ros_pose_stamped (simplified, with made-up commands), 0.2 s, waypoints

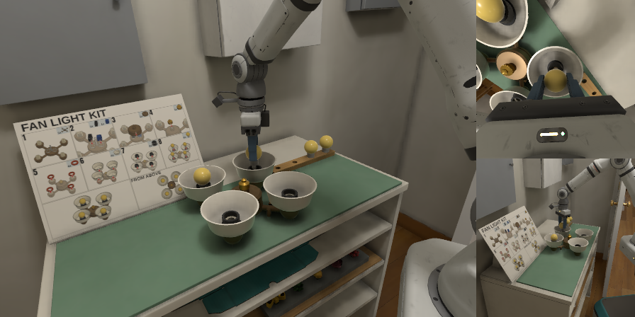R 550 -214 121, 0 0 -100, 41 -91 0, 43. Base. Camera 216 378 429, 49 -76 -43, -85 -52 -7
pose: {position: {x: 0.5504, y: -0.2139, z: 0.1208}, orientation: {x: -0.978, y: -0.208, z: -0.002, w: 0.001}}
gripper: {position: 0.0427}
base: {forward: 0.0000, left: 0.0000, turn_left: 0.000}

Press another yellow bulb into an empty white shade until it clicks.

pose: {position: {x: 0.5495, y: -0.2132, z: 0.1143}, orientation: {x: -0.978, y: -0.208, z: -0.001, w: 0.001}}
gripper: {position: 0.0328}
base: {forward: 0.0001, left: 0.0000, turn_left: 0.000}
